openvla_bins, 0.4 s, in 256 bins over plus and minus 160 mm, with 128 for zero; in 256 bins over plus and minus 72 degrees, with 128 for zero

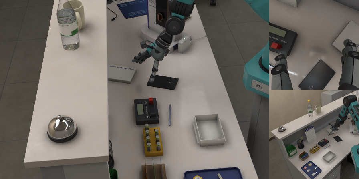R 42 -81 1721, -51 75 42, -44 -65 62, 106, tips 0 -64 122, 19 63 123, 0 63 123, -19 63 123. Camera 1894, -5 -77 -63

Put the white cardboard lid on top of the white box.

75 104 187 129 146 165 255 128 128 128 128 128 128 128 128 128 128 128 128
